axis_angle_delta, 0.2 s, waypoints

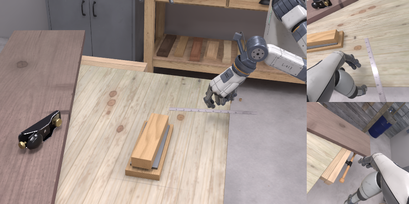R 530 32 1133, 0 0 -100, 100 0 0, 96, tips 15 -12 123, 21 106 124, 4 106 125, -13 107 122, -28 104 102. L 235 382 935, -13 -32 -94, -90 -36 25, 50, tips 15 -17 124, 24 -80 126, 6 -83 125, -10 -40 66, -22 -39 60. Camera 256 1489 1598, 16 -83 -53, -98 -20 3

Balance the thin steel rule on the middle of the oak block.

left position: -4.2 1.9 1.0; rotation: -0.66 0.43 0.61 16.9; gripper: 4.1; thumb: 0.0 -0.2 0.0; index: 0.0 0.6 0.0; middle: 0.0 0.8 0.0; ring: 0.0 0.0 0.1; little: 0.0 0.0 0.0
